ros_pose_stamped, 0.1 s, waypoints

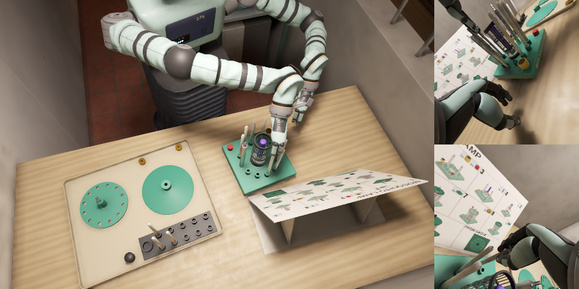R 634 22 191, 10 -9 -99, 73 -67 13, 3, tips 12 30 104, 20 45 105, 5 46 105. L 509 224 63, 0 0 -100, -77 64 0, 30, tips 12 -18 105, 20 -61 106, 5 -61 105. Base. Camera 905 -325 1000, -41 22 -89, 49 87 -1
right_pose: {position: {x: 0.6337, y: 0.0223, z: 0.1914}, orientation: {x: 0.912, y: 0.404, z: 0.029, w: 0.060}}
right_gripper: {position: 0.0035}
right_thumb: {thumb_x: 0.0124, thumb_y: 0.0295, thumb_z: 0.1043}
right_index: {index_x: 0.0198, index_y: 0.0447, index_z: 0.1055}
right_middle: {middle_x: 0.0049, middle_y: 0.0465, middle_z: 0.1054}
left_pose: {position: {x: 0.5092, y: 0.2237, z: 0.0630}, orientation: {x: -0.423, y: 0.906, z: -0.002, w: 0.001}}
left_gripper: {position: 0.0300}
left_thumb: {thumb_x: 0.0123, thumb_y: -0.0181, thumb_z: 0.1050}
left_index: {index_x: 0.0204, index_y: -0.0608, index_z: 0.1056}
left_middle: {middle_x: 0.0052, middle_y: -0.0606, middle_z: 0.1049}
base: {forward: 0.0000, left: 0.0000, turn_left: 0.000}

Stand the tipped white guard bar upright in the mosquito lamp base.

right_pose: {position: {x: 0.6304, y: 0.0005, z: 0.1916}, orientation: {x: 0.926, y: 0.372, z: 0.063, w: -0.003}}
right_gripper: {position: 0.0002}
right_thumb: {thumb_x: 0.0126, thumb_y: 0.0318, thumb_z: 0.1036}
right_index: {index_x: 0.0201, index_y: 0.0428, index_z: 0.1053}
right_middle: {middle_x: 0.0053, middle_y: 0.0458, middle_z: 0.1049}
left_pose: {position: {x: 0.5092, y: 0.2229, z: 0.0634}, orientation: {x: -0.430, y: 0.903, z: -0.001, w: 0.001}}
left_gripper: {position: 0.0302}
left_thumb: {thumb_x: 0.0123, thumb_y: -0.0182, thumb_z: 0.1050}
left_index: {index_x: 0.0204, index_y: -0.0608, index_z: 0.1055}
base: {forward: 0.0002, left: 0.0007, turn_left: 0.000}
